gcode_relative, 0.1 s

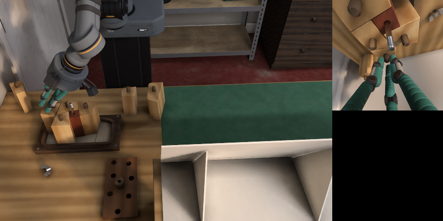R 592 -189 983, -5 -57 -82, 89 34 -30, 16. Base. Camera 1332 154 1718, -69 3 -73, 4 100 -1

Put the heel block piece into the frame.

G91 G1 X0.0 Y0.0 Z0.0 A0.0 B0.0 C0.0 S26.8
